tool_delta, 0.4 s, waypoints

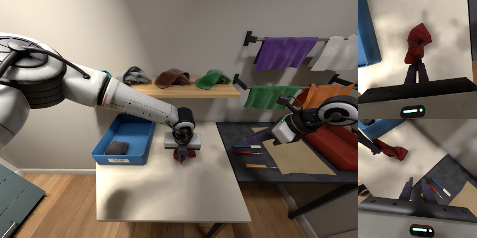R 289 375 340, -33 85 41, 78 1 62, 30. L 14 468 323, 0 98 21, 100 1 -4, 7. Base. Head 0 38. Camera 576, 0 61 79, 100 0 0

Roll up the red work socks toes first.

L520497451499511502497
